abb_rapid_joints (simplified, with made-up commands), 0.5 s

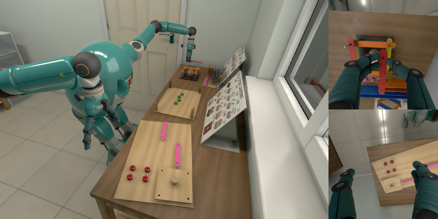R joints 116 122 -68 111 113 -104 -70, 365 -471 251, 0 0 -100, 0 100 0, 126, tips 0 -75 146, 12 74 147, -12 74 147. L joints 93 120 -81 75 -65 81 70, 365 684 139, 1 -1 -100, -7 100 -1, 13, tips 0 16 145, 12 -15 146, -12 -15 146. Torso joints 346. Base. Camera 728 -823 666, -30 77 -57, 93 38 3
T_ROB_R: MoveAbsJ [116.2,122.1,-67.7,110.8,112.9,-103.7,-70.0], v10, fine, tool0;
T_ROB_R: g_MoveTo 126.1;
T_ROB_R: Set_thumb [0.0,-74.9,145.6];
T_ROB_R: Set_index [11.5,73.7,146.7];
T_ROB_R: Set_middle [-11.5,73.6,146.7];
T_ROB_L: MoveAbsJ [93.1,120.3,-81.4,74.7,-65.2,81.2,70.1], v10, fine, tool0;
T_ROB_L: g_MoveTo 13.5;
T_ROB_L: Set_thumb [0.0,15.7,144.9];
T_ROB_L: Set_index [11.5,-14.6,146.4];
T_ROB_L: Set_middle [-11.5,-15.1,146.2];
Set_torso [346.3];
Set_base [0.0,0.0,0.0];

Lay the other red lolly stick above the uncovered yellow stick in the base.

T_ROB_L: MoveAbsJ [92.7,120.8,-82.0,73.8,-64.7,80.8,68.4], v20, fine, tool0;
T_ROB_L: g_MoveTo 0.0;
T_ROB_L: Set_thumb [0.0,7.9,141.9];
T_ROB_L: Set_index [11.5,-8.1,144.0];
T_ROB_L: Set_middle [-11.5,-10.1,144.6];
Set_base [0.0,0.2,0.0];
